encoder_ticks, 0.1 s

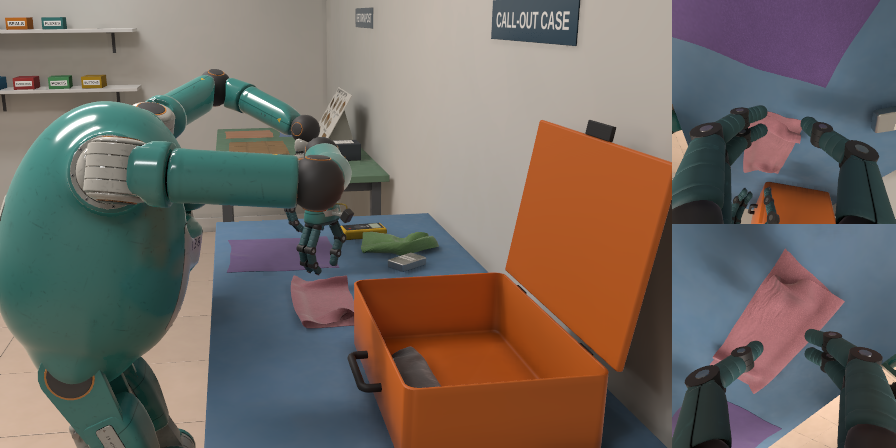R joints 95 30 -73 98 -95 90 46, 412 26 909, 0 -1 -100, -75 -66 0, 46, tips 0 -32 145, 12 31 147, -12 31 147. L joints 92 90 -88 117 -75 63 56, 409 286 921, 1 -22 -98, 97 23 -4, 36, tips 0 27 145, 12 -26 146, -12 -26 146. Torso joints 464. Base. Camera 238 -1470 1419, 13 95 -27, 99 -14 -1
3128,2389,1217,3164,968,3071,2575,46,0,-32,145,12,31,147,-12,31,147,3098,3070,1048,3379,1189,2765,2683,36,0,27,145,12,-26,146,-12,-26,146,464,0,0,2048

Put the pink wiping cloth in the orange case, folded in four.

3130,2376,1211,3153,964,3066,2488,45,0,-32,145,12,31,147,-12,31,147,3080,3084,1051,3372,1208,2742,2626,36,0,27,145,12,-26,146,-12,-26,147,464,0,0,2048
